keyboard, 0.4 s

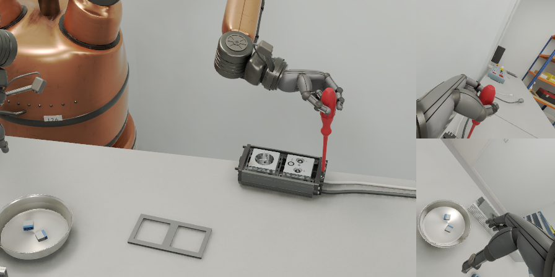R -385 844 930, 0 100 0, -16 0 -99, 81, tips 13 -10 103, 18 89 104, 3 90 105, -11 90 102. L 232 764 1001, 46 29 -84, -88 0 -48, 9, tips 16 -23 103, 15 -50 103, 5 -39 55, -8 -35 48. Camera 987, 0 64 77, 100 0 0

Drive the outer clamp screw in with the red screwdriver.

L> a1 f2 w1 q29 x1 index 0 -1 1 middle 0 1 1 ring 0 0 1
